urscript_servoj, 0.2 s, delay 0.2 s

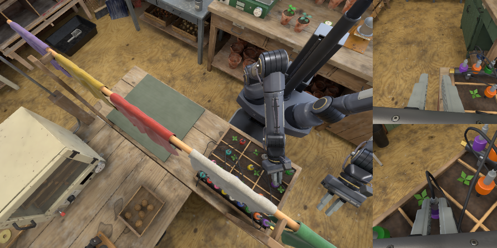R joints -42 44 -6 98 16 4 148, 508 170 135, 48 57 -67, 76 -65 0, 11. L joints 8 0 1 113 138 -9 18, 537 310 271, 85 2 -53, -2 -100 -6, 20. Torso joints 507. Base. Camera 779 -102 1018, -27 -26 -92, -59 80 -5
servoj([-0.7326, 0.7696, -0.1134, 1.7097, 0.2748, 0.0638, 2.5855]) # right
rq_move(230) # right
servoj([0.1376, 0.0026, 0.0262, 1.9705, 2.4033, -0.1512, 0.3148]) # left
rq_move(209) # left
set_torso([0.507])
set_base([0.000, 0.000, 0.0000])

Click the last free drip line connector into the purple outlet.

servoj([-0.7353, 0.7705, -0.1159, 1.7070, 0.2763, 0.0681, 2.5863]) # right
rq_move(196) # right
servoj([0.1380, 0.0012, 0.0258, 1.9722, 2.4035, -0.1502, 0.3143]) # left
